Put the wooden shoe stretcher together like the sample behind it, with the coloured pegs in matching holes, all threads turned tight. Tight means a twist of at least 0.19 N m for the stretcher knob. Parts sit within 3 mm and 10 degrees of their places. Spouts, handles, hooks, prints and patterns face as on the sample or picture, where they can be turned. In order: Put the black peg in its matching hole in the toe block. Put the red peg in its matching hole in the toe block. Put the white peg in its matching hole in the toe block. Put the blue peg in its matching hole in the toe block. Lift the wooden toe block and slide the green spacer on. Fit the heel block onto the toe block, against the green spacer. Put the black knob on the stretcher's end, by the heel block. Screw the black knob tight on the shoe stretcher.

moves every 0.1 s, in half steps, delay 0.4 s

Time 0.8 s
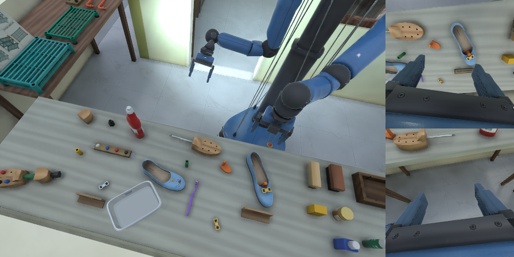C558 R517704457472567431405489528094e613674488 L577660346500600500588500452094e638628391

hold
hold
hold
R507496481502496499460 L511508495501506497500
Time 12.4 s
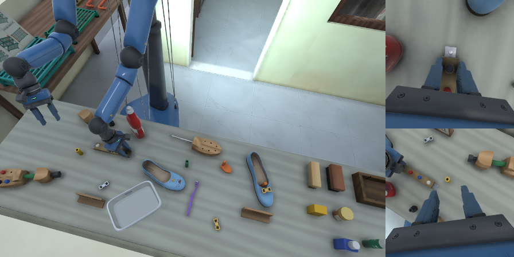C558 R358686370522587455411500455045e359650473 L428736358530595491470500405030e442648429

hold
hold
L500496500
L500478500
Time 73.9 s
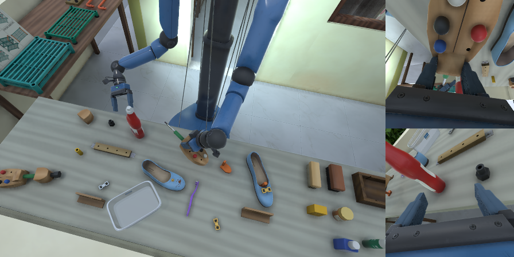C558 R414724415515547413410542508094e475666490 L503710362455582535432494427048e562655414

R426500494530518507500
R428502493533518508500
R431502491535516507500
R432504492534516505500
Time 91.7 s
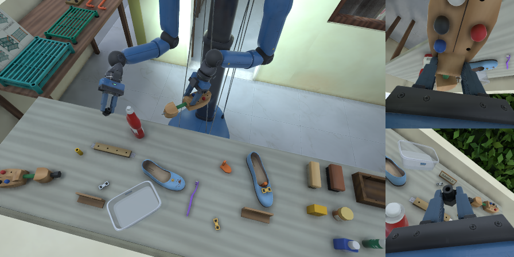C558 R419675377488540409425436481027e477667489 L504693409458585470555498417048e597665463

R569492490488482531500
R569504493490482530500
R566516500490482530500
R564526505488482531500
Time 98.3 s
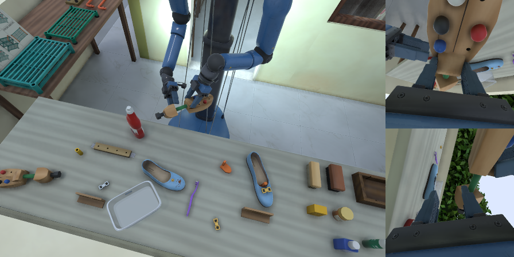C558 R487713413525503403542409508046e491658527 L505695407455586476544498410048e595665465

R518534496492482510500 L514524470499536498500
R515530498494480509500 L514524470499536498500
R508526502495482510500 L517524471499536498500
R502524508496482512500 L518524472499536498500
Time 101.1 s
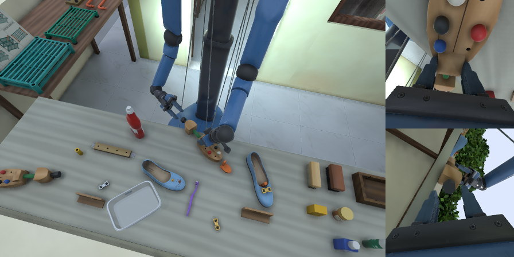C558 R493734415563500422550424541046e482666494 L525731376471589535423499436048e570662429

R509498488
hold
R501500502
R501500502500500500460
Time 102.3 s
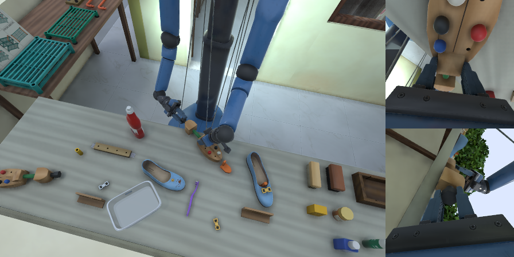C558 R499734407564500424549423541027e479667490 L525731376471589535423500436048e570662429

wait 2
R500500500530500465500
R500500500559500431500
R500500500568502419500
R500500500569502418500
R500500500569500418500
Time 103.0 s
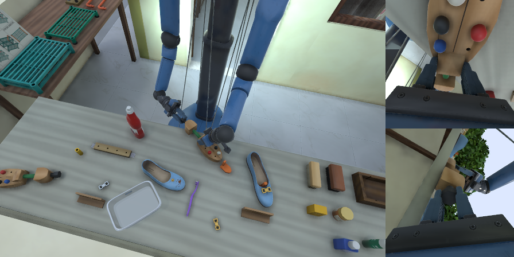C558 R499734407564500424549423541027e479667490 L525731376471589535423499436048e570662429

R500500500568500419500
R500500500568500419500
R500498500569500418500
R500498500569500418500
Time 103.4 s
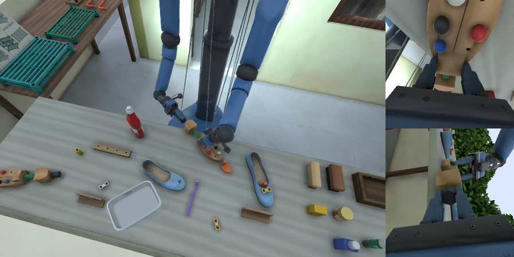C558 R499734407564500423495400496027e479667490 L524731376471589535423499437048e570662429

R500500500569500418500
R500500500569500418500
R500500500569500421500
R500500500570500419500
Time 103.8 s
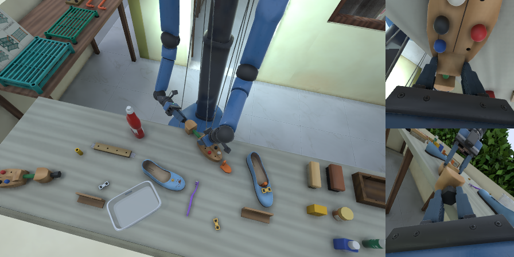C558 R499734407564500423441437450027e479667490 L524731376470589535423499436048e570662429

R500500500569500418500
R501500502569500418500
R500500500569500418500
R500500500569500418500
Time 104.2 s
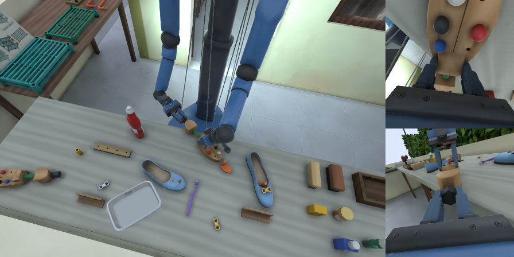C558 R499734407564500423424513436027e479667490 L524731376470589535423499436048e570662429

R500500500568498419500
R500498500568500419500
R500498500569500418500
R500500500569500418500
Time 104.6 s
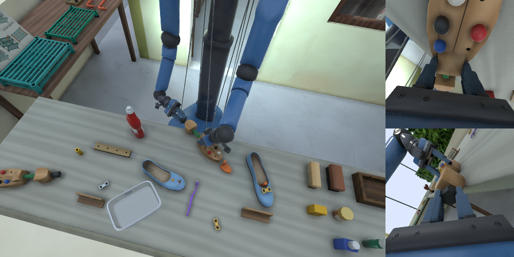C558 R499734407564500423456582463027e479667490 L524731376470589535423499436048e570662429

R500500500563500424500
R500500500539500453500
hold
hold
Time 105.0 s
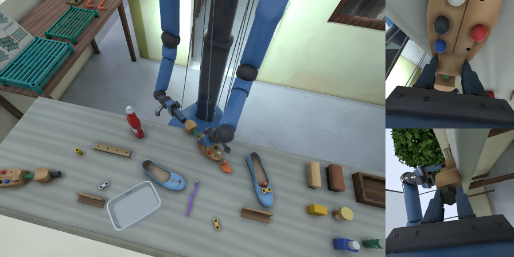C558 R499734407564500423515598513027e479667491 L524731376470589535423499436048e570662429

R500500500500500500500
R500500500500500500513
hold
hold
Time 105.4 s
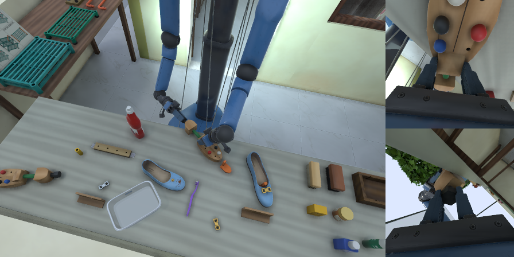C558 R499734407564500423548578540027e479667491 L524731376471589535423499436048e570662429

hold
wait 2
R501498502496500505500
R501498502471500534500
R500500500446500566500
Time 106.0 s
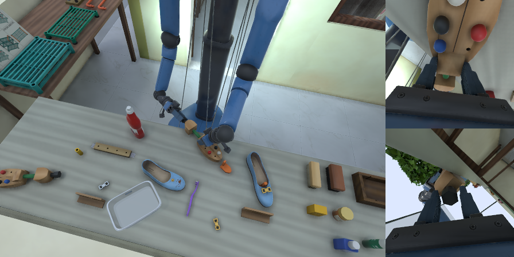C558 R499734407564500423548578540040e479667490 L524731376471589535423499436048e570662429

R500500500436500579500
R500500500434500580500
R500500500432498581500
R500498500432498581500
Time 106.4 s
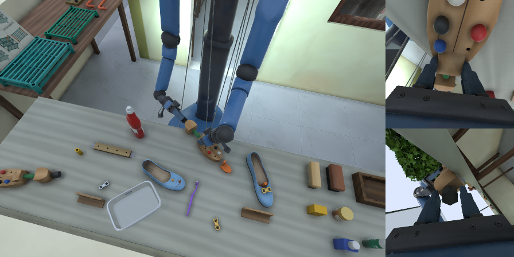C558 R499734407564500423533590527040e479667491 L524731376471589535423499436048e570662429

R500498500432500581500
R500500500431500579500
R500500500433500578500
R500500500434500580500
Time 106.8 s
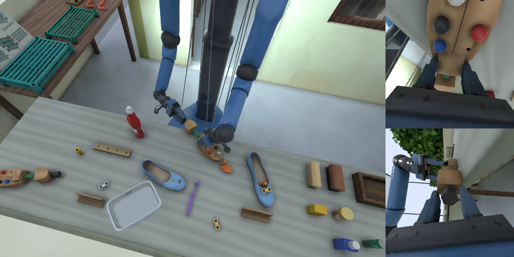C558 R499734407564500424473594477040e479667491 L524731376471589535423499436048e570662429

R501500502432500581500
R501498502432500581500
R500498500432500581500
R502500499432500581500
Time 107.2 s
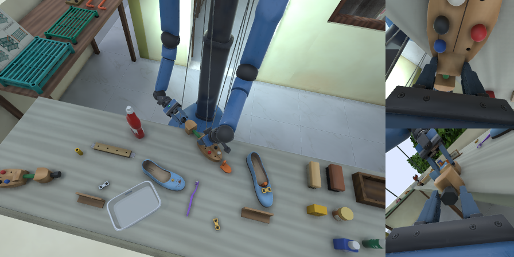C558 R499734407564500423430540441040e479667490 L524731376471589535423499436048e570662429

R501500497432500581500
R500500500434500580500
R501500502434500580500
R501500502432498581500
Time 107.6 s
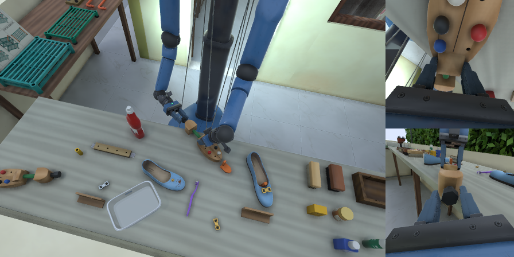C558 R499734407564500423429461441040e479667491 L524731376471589535423499436048e570662429

R500498500432498581500
R500498500432500581500
R500500500432500581500
R500500500432500581500
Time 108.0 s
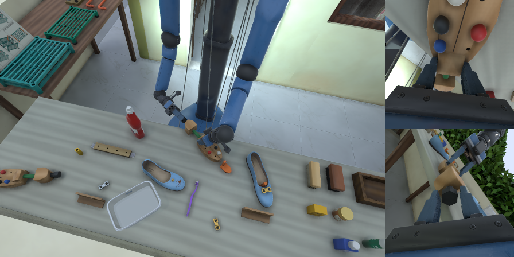C558 R499734407564500423472407477040e479667491 L524731376471589535423499436048e570662429

R500500500432500581500
R501500502434500580500
R500500500434500580500
R500500500438500575500
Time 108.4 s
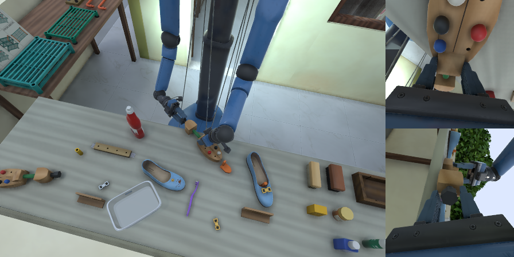C558 R499734407564500423533410527040e479667491 L524731376471589535423499436048e570662429

R500500500461500547500
R500500500486500516500
hold
R500498500500500500460
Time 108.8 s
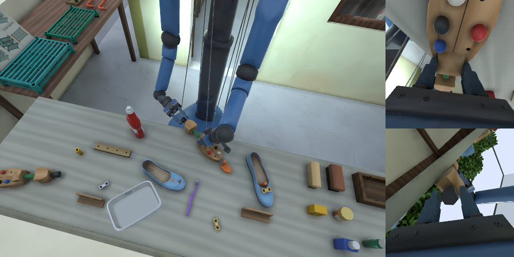C558 R499734407564500423573467560040e479667491 L524731376471589535423499436048e570662429

hold
R501500502
hold
hold
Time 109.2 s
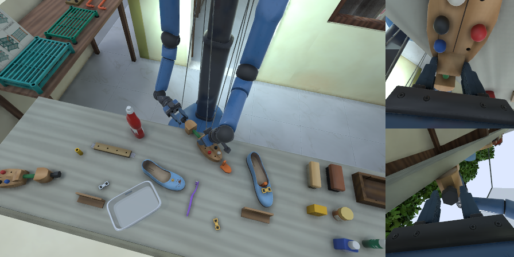C558 R499734407564500423576485563040e479667490 L524731376471589535423499436048e570662429

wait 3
R500500500529500466500
R500500500559500431500
R500500500568500419500
R500500500568500419500
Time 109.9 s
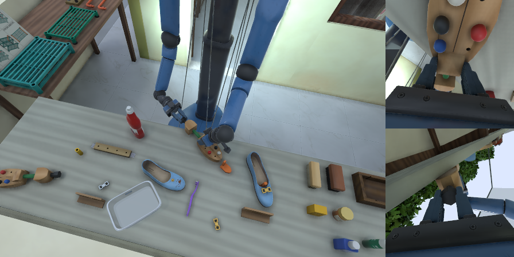C558 R499734407564500423576485563027e479667491 L524731376471589535423499436048e570662429

R500500500566500420500
R500500500566500420500
R500500500568500419500
R500498500568500419500
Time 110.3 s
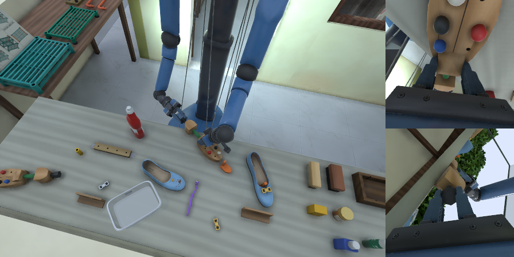C558 R499734407564500423559436549027e479667491 L524731376471589535423499436048e570662429

R500498500568500419500
R500500500568500419500
R500500500568500419500
R500498500569500421500
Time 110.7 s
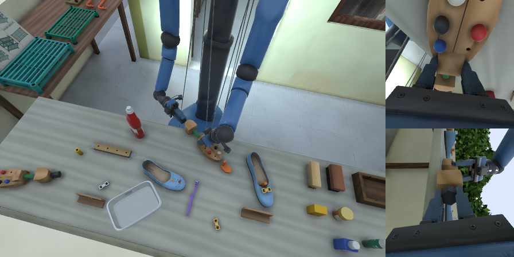C558 R499734407564500423506400505027e479667490 L524731376471589535423499436048e570662429

R500498500569500421500
R501500502568500419500
R500500500568500419500
R500500500569500421500
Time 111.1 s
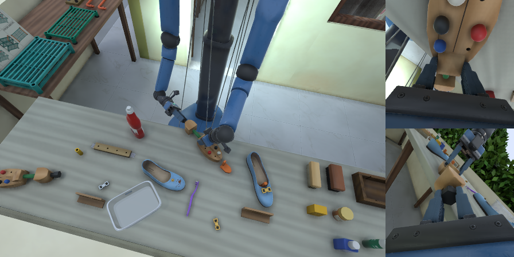C558 R499734407564500423448426457027e478667490 L524731376471589535423499436048e570662429

R500498500569500421500
R500500500568500419500
R500500500566500420500
R500500500569500421500
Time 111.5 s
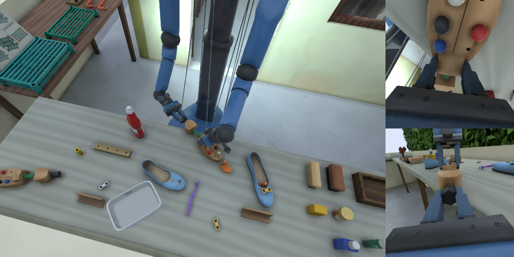C558 R499734407564500423423497436027e479667490 L524731376470589535423499436048e570662429

R500498500569500421500
R500500500568500419500
R500500500568500419500
R500500500568500419500
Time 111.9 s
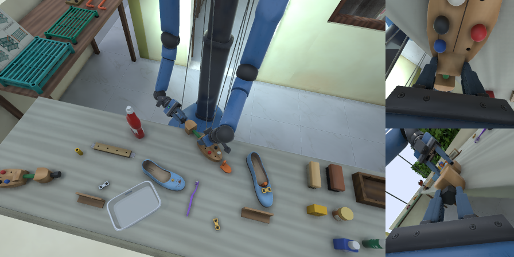C558 R499734407564500423445570454027e478667490 L524731376470589535423499436048e570662429

R500500500568500419500
R500500500563500426500
R500500500540500454500
R500500500514500484500
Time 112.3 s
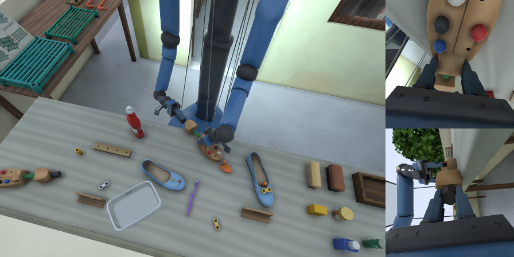C558 R499734407564500423501600501027e479667490 L524731376470589535423499436048e570662429

hold
hold
hold
hold
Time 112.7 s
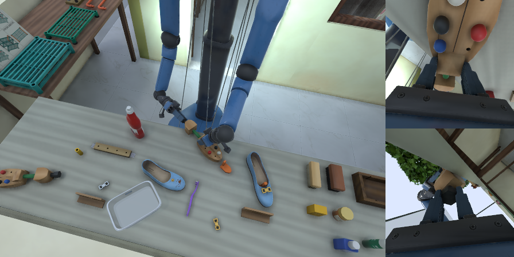C558 R499734407564500423548578540027e479667490 L524731376471589535423499436048e570662429

R502500499
hold
hold
R502500499500500500513
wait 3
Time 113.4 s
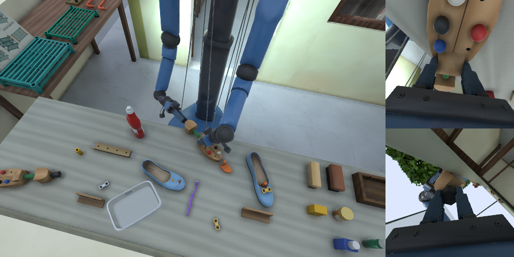C558 R499734407564500423549577540027e479667490 L524731376471589534423499436048e570662429

R500500500
hold
R500500500496500505500
R500500500471500534500
R500500500446500566500
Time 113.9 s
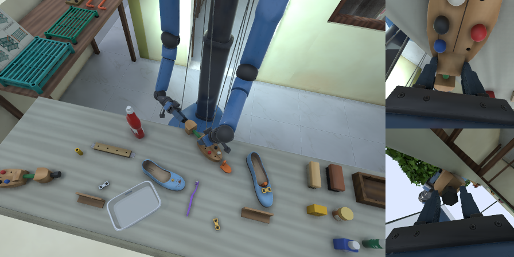C558 R499734406564500423549577541040e479667490 L524731376471589535423499437048e570662429

R500498500436500579500
R501498502432500581500
R501500502432498581500
R500500500432500581500
R500500500432500581500
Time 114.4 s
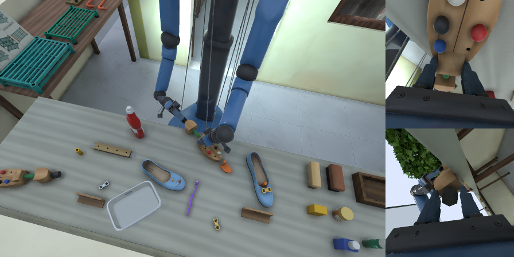C558 R499735406564500423526594522040e479667490 L524731376471589535423499437048e570662429

R500500500434500580500
R500500500432500581500
R501500502432498581500
R500498500434498580500
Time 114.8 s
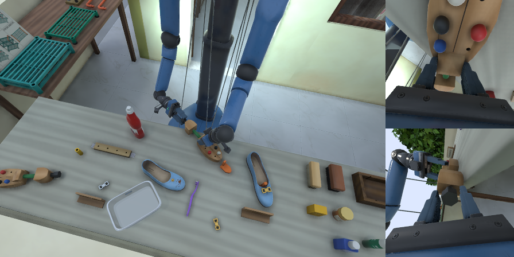C558 R499734406564500423466590472040e479667490 L524731376471589535423499437048e570662429

R500498500431500579500
R501500502431500579500
R500500500432500581500
R500500500432500581500
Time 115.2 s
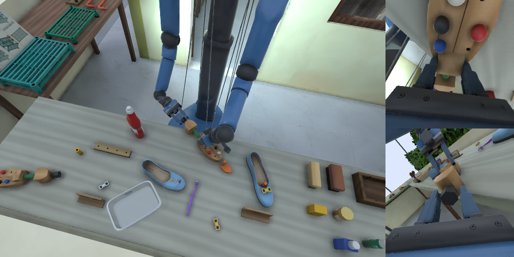C558 R499735406564501423427530439040e479667490 L524731376471589535423499437048e570662429

R500500500432500581500
R500498500432500581500
R500498500434500580500
R500500500434500580500
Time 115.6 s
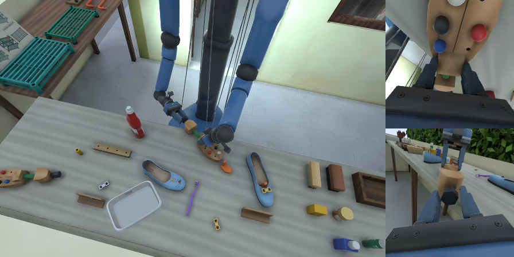C558 R499735406564500423433452444040e479667490 L524731376471589535423499437048e570662429

R500500500432500581500
R500500500432500581500
R501500502434500580500
R501500502434500580500
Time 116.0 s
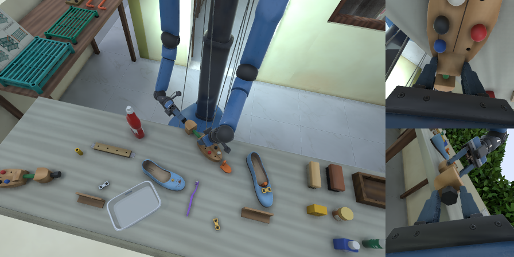C558 R499734406564500423480404483040e479667490 L524731376471589535423499437048e570662429

R500500500432500581500
R500498500432500581500
R500498500438500575500
R500500500461500547500
